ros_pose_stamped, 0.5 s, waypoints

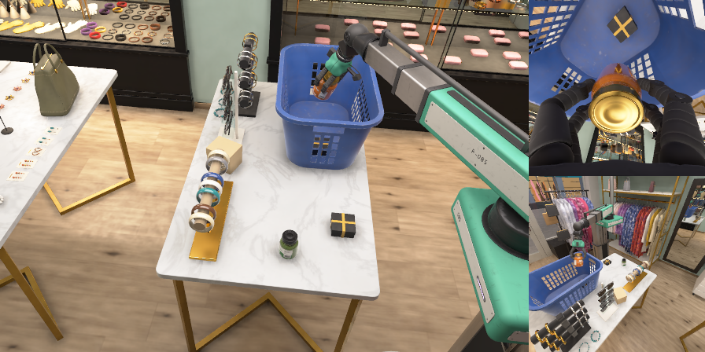R 443 -721 337, 24 -36 -90, 62 77 -15, 56, tips 19 -37 147, 18 35 147, -18 34 147, -18 -35 146. Camera 560 616 1135, 5 -72 -69, -99 -10 3
pose: {position: {x: 0.4426, y: -0.7209, z: 0.3366}, orientation: {x: 0.309, y: 0.925, z: -0.137, w: 0.173}}
gripper: {position: 0.0562}
thumb: {thumb_x: 0.0188, thumb_y: -0.0368, thumb_z: 0.1466}
index: {index_x: 0.0184, index_y: 0.0354, index_z: 0.1466}
middle: {middle_x: -0.0184, middle_y: 0.0345, middle_z: 0.1465}
ring: {ring_x: -0.0184, ring_y: -0.0352, ring_z: 0.1464}

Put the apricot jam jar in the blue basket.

pose: {position: {x: 0.4159, y: -0.9102, z: 0.3134}, orientation: {x: 0.315, y: 0.949, z: 0.000, w: 0.000}}
gripper: {position: 0.0412}
thumb: {thumb_x: 0.0184, thumb_y: -0.0213, thumb_z: 0.1436}
index: {index_x: 0.0194, index_y: 0.0113, index_z: 0.1406}
middle: {middle_x: -0.0174, middle_y: 0.0115, middle_z: 0.1405}
ring: {ring_x: -0.0174, ring_y: -0.0112, ring_z: 0.1404}
